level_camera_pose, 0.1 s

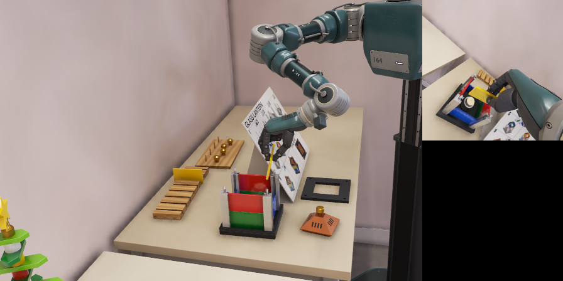R 121 493 1113, -27 95 14, -93 -30 23, 2, tips 15 37 124, 24 53 126, 6 55 125, -10 43 56, -22 42 51. Base. Camera 714, -3 36 93, 100 9 0
R530623528473595514407470523002t500500500i500500500m500500500r500500500l500500500 B500500500

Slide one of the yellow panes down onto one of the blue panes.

R531628528473595515408470524001t501510497i498494497m500496498
